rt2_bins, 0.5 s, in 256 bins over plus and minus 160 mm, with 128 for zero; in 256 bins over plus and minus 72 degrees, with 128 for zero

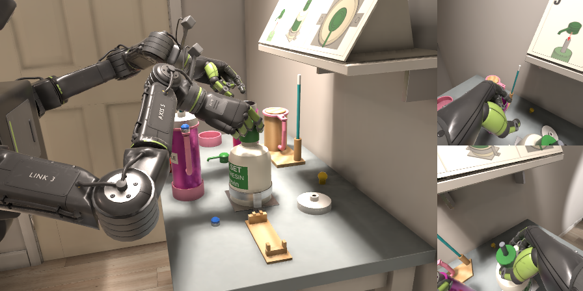R 599 -68 190, 55 49 -68, 66 -75 0, 30, tips 15 15 124, 14 76 125, 6 45 63, -10 43 56, -22 42 51. L 602 54 247, 52 -53 -67, -72 -69 -1, 24, tips 15 -20 124, 15 -75 125, 6 -43 74, -10 -40 66, -21 -39 60. Base. Camera 382 -857 446, 17 92 -34, 98 -20 -5

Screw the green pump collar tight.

0 130 127 127 129 129 200 161 128 126 128 128 132 128 128 127 136 128 127 133 128 126 132 128 127 128 128 128 128 191 128 128 128 128 128 128 128 128 128 128 128 128 128 128 128 128 128 128
